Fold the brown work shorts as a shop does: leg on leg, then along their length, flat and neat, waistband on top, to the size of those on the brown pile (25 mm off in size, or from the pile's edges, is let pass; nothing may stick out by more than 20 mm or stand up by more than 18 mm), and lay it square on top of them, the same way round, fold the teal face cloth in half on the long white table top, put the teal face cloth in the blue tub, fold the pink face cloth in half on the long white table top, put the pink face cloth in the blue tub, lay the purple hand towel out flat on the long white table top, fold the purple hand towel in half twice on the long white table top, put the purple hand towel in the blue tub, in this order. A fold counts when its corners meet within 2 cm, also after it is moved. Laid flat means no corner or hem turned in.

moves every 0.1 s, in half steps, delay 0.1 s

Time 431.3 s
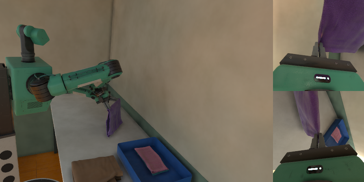C519 R462662600551586493585449489005e470566532 L472664660599509487491600502004e325650675

R493498499506500531500 L489500501
R493500499504500531500 L488500499
R491500500504500531500 L488498499
R491500500504502531500 L487500500
R490500498504502531500 L485500501
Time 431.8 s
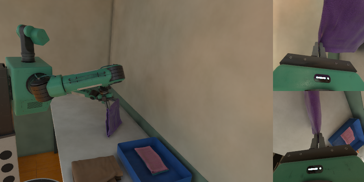C519 R460662601524597497596476487005e475571521 L469665660599509487492600501004e323651675

R488502499505500533500 L483502501
R485504501506500532500e511530477 L480504500
R480506500506500531500 L474506501
R476508500504500531500 L470506503
R472512502504500531500 L468510502
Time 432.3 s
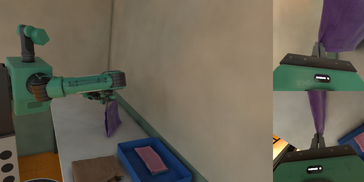C519 R456664601494600501599506487005e478579514 L464666661599509487491600501004e317652675

R472514502505500529500 L466512503
R472516502504500522500 L464512504
R470520501501500517500 L464516504
R466526503 L462524505
R461534503 L458530504
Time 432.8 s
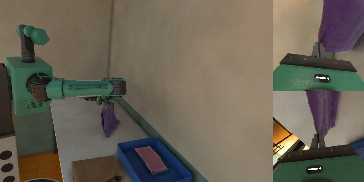C519 R449669602473596503595527487005e479588514 L455671662599509487491600501004e308654675

R455540503501500502500 L456534505
R453542504 L454538506
R453544504 L454540506
R453544504e493520532 L455540503
R454544502 L458538504
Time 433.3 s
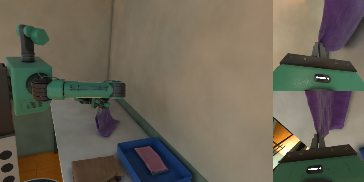C519 R437681604473596504595528487005e478594521 L443681664599509486491600501004e297657673

R457540503 L460534504e474500497
R459540502 L460532504e477498498
R460540504 L461532505
R459540502 L462530505
R461540503 L463528502
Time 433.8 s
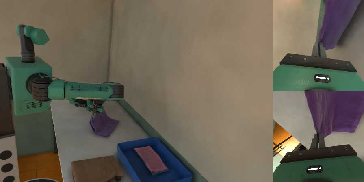C519 R426693605473596504595528487005e476600528 L432691665599509486491600502004e289657671

R461542503 L463524502
R461540503 L465522501
R462542500 L467518500
R463542502 L469514499
R467540500 L472512498
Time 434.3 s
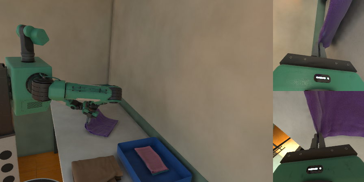C519 R416705607473596504595528487005e472608536 L422698666599509486491600502004e282657670

R471536500 L477508498
R478530499 L481506498
R484520499 L488504497
R492510497 L495500498
hold
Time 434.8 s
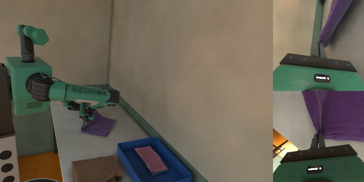C519 R410713608473596504595527487005e470613539 L417700666599509486491600502004e279657669

hold
L499496498
hold
hold
R498498496500500496500 L499500498501500502500
R496500497498500490500 L497504499502498508500
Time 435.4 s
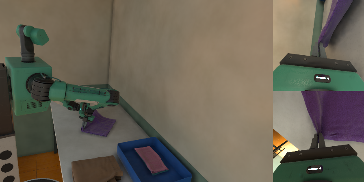C519 R410713608474597504596526487005e469613540 L417701666599509486491600502004e279657669

R495500498497500484500e487482533 L497510499502498514500
R494500496497500479500 L495514498502500519500
R494502496498498477500 L495516498501500522500
R494502496497498475500 L495518498503498525500
R494502496496500473500 L495520498505500524500
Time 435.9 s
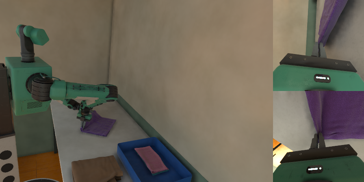C519 R408714608493600501599507487005e464608550 L416705667595527488473596503004e279651673

R494500496496500473500 L495518498504500522500
R495502498496500473500 L493520499502500523500
R495502498496500473500 L493520499503500525500
R495502498496500473500e459490550 L495518498505502524500
R495500498496500473500 L495518498504502522500
